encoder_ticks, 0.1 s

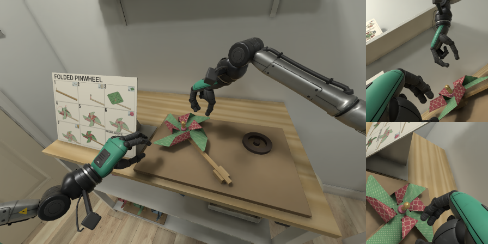R joints 94 13 -66 77 76 -71 -3, 591 95 158, 0 1 -100, 47 88 1, 30, tips 14 25 124, 23 69 125, 6 69 125, -10 41 66, -21 39 59. L joints 78 111 -108 144 -88 -36 152, 425 249 103, 74 -30 -61, -56 23 -79, 30, tips 15 -24 124, 24 -69 125, 6 -69 125, -10 -40 66, -21 -39 59. Torso joints 151. Base. Head 17 26. Camera 198 27 439, 72 26 -64, 28 -96 -7
3116,2197,1297,2925,2915,1244,2019,30,14,25,124,23,69,125,6,69,125,-10,41,66,-21,39,59,2933,3309,818,3689,1043,1636,3773,30,15,-24,124,24,-69,125,6,-69,125,-10,-40,66,-21,-39,59,151,0,0,2048,2242,2344

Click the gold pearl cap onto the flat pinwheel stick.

3113,2285,1326,2979,2957,1214,1984,29,15,25,124,23,69,125,6,69,125,-10,41,66,-21,39,59,2934,3312,820,3691,1044,1638,3773,30,15,-24,124,24,-69,125,6,-70,125,-10,-41,66,-21,-39,59,150,0,0,2048,2241,2344
